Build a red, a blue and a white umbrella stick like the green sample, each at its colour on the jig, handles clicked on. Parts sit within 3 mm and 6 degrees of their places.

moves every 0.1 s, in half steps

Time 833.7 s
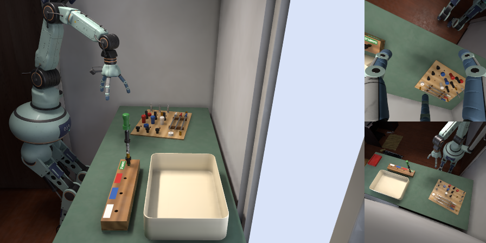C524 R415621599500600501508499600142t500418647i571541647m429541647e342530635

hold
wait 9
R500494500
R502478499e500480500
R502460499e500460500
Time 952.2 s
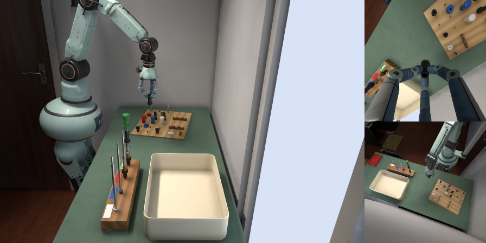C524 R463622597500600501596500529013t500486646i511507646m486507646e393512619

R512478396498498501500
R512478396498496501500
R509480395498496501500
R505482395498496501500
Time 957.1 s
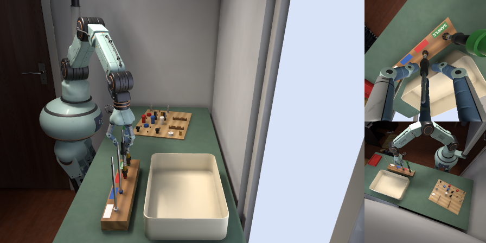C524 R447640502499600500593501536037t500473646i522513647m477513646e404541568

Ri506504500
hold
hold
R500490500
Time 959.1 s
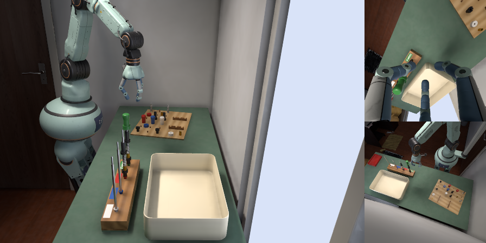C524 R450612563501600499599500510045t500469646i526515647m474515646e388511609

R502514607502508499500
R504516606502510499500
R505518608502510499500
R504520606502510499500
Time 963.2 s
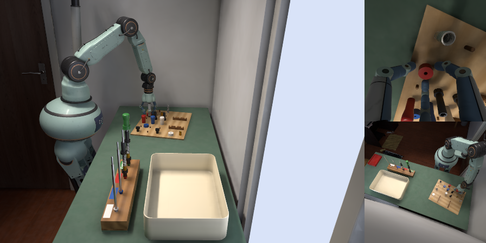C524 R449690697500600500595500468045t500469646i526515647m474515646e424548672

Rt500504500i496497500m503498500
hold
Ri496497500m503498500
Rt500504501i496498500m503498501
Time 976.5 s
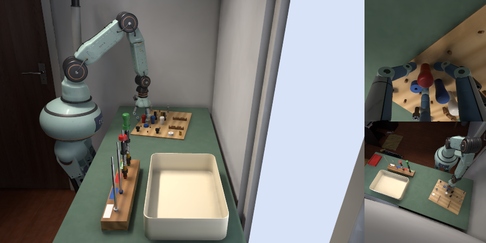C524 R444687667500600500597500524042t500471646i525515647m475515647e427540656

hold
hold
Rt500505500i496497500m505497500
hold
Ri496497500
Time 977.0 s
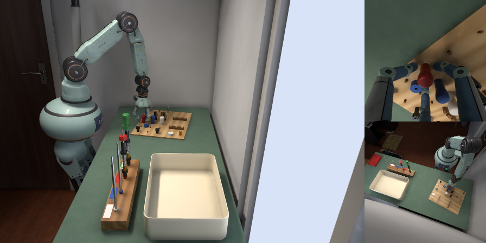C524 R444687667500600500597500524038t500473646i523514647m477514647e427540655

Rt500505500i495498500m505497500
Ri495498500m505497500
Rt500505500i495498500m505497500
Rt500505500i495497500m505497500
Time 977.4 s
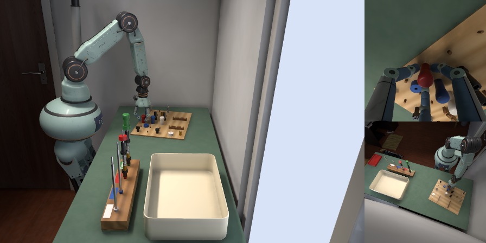C524 R444687667500600500597500524026t500479646i518511647m483510647e427540655

Rt500505500i496497500m505497500
Rt500505500i498498500m503498500
Rt500509495i487492492m513492492
Rt500519488i475485482m526485481
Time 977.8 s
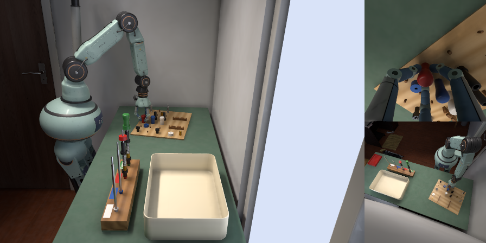C524 R444687667500600500597500524019t500483647i515509647m486509648e426540655

Rt500527482i466480472m534480471
Ri468481474m532481473
Rt500526484m531481474
Ri469481475
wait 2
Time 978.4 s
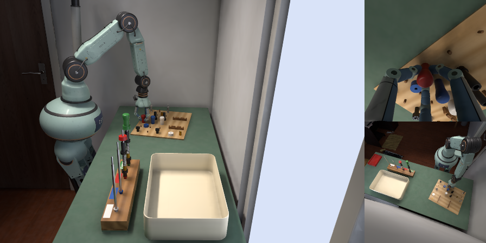C524 R444687667500600500597500524016t500484645i514509646m488508646e427540655

R500484500
R500464500
R499442496
R501424491
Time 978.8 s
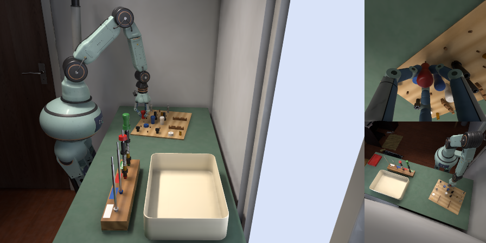C524 R444677667500600500597500524016t500484645i514509646m488508646e422534653

R507414474
R512414454
R517422435
R519430423498498501500m530480474
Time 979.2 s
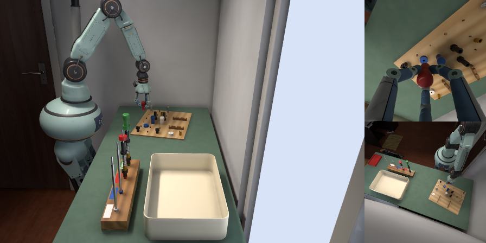C524 R447659656500600501597499525016t500484645i514509646m488508646e410521642

R521436418
R520438416498498501500
R521440414
R523442413496498501500
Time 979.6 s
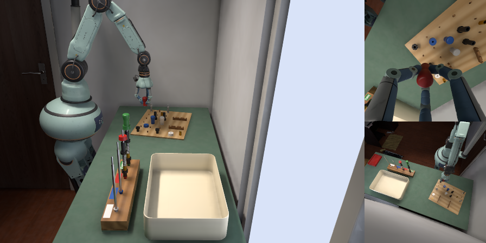C524 R452645637500600501597499526016t500484645i513509646m487508646e400514631

R522446411
R522450409498498501500
R523452407
R525454406498498501500
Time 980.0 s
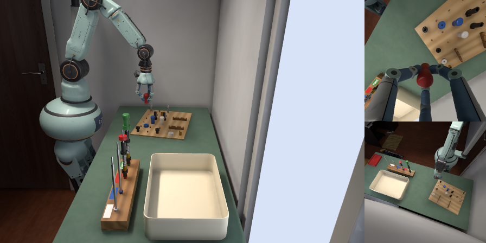C524 R457634617500600501596500528016t500484645i513509646m487508646e394512624

R524458404498496501500
R523460402
R522462400496498501500i470480475m530479474
R520464401496496501500
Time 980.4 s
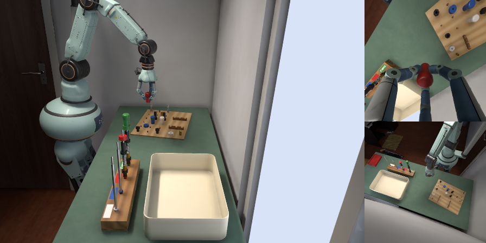C524 R461626599500600501596500530016t500484645i513509646m487508646e394512618

R520466399
R515468399497498499500
R513472398498498501500
R511474399498496501500
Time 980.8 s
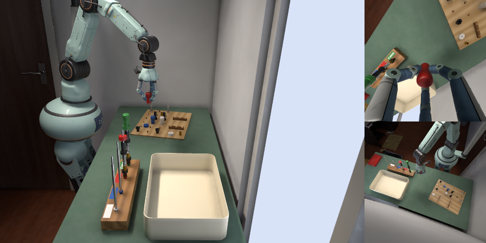C524 R465618574499600500595500532016t500483645i513508646m487508646e397514611

R509476395
R505478395500496500500
R499482397
R495486396497498499500
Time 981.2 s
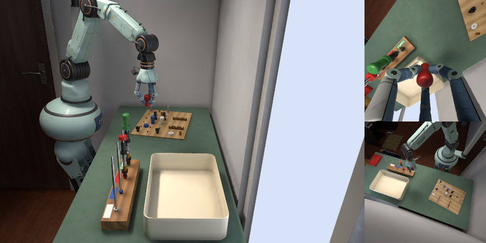C524 R466613553500600501594500535016t500483645i513508646m487508646e401519601

R488490395497498499500
R480494396498498501500
R474498398
R468504401
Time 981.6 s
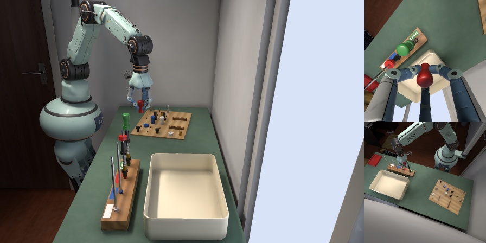C524 R461612527500600501593500536016t500483645i513508646m487508646e403525589

R461508399
R458510402
R460512412498498501500
R465512424i471480476
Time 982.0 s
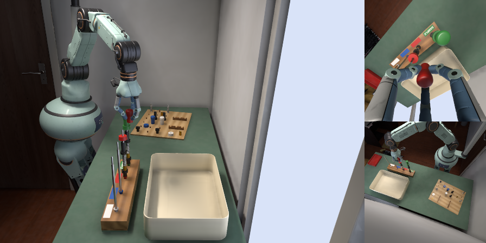C524 R453614507499600500593500537016t500483645i513508645m487508646e403532576

R473508444
R480504461
R490502480
hold
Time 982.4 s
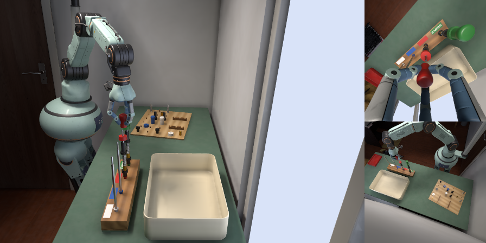C524 R449615500499600500593501537016t500483645i514508646m487508646e402536570

hold
hold
hold
R499504503
R496506506
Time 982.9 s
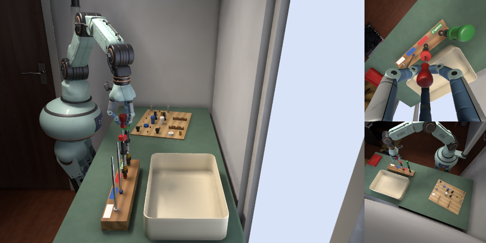C524 R449615500499600500593501537016t500483645i514508646m487508646e402536571

R496506506
R495508504
R494508507
R494508507
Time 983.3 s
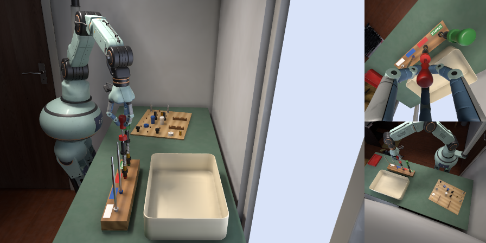C524 R448617501499600500593501537016t500483645i514508646m487508646e401535572

R497508503
R498510501
R500512500
R500512500
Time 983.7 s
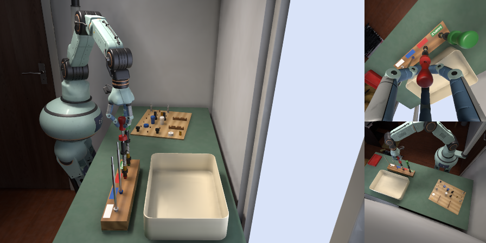C524 R447619502499600500593501537016t500483645i514508646m487508646e401535572

R500512500
R500512500i471479476m529479475
R500512500
R500510500
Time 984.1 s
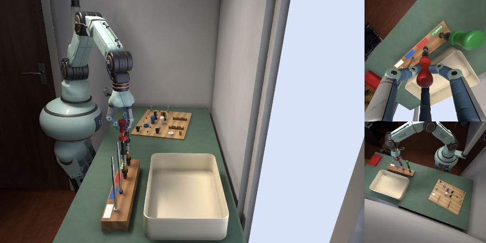C524 R447622502499600500593501537016t500483646i514508646m487508646e401535571

R500510500
R500510500
R500510500
R500510500
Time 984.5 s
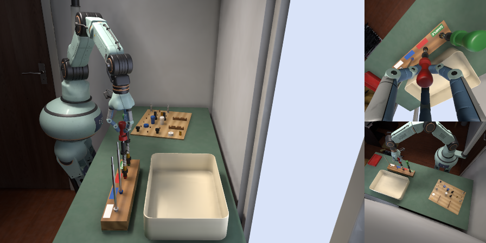C524 R447624502499600500593501537016t500483646i514508646m487508646e402536571

R500512500
R500512500
R500510500
R500512500
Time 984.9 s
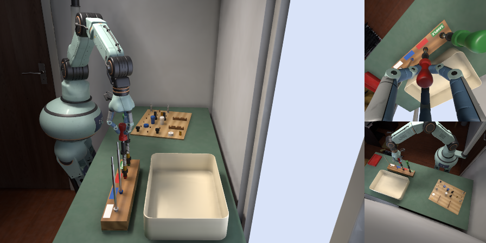C524 R447626502499600500593501537016t500483645i514508645m487508646e402536570

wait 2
R500506500
R500500500
R500496500
R500492500
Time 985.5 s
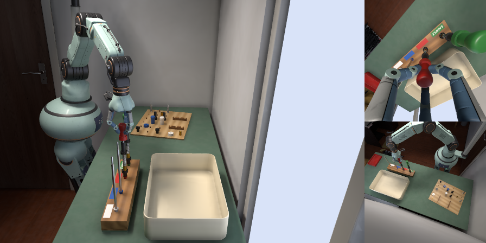C524 R447626502499600500593501537016t500483646i514508645m487507646e402536571

R500488500
R500490500
hold
hold
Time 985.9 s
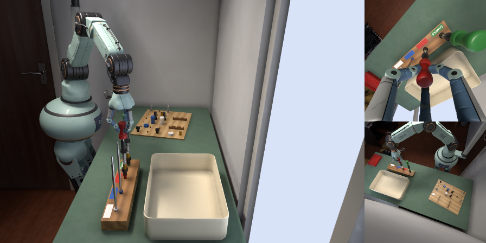C524 R447624502499600500593501537016t500483646i514508645m487507646e402536571

hold
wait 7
Rt500527483i472480477m528478476
hold
hold
